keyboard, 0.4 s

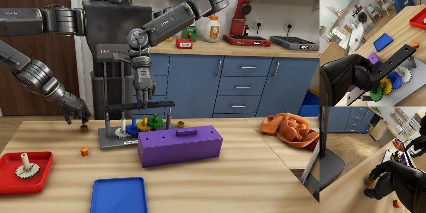R -255 443 696, 0 100 1, 95 0 31, 32, tips 12 17 104, 20 61 105, 6 61 105, -8 34 56, -18 33 50. L -38 355 679, 1 100 1, -29 0 96, 23, tips 12 -22 104, 20 -57 105, 5 -57 105, -9 -36 47, -18 -35 43. Base. Camera 481, 3 47 88, 100 -7 0

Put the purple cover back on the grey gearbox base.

L> f11 x15
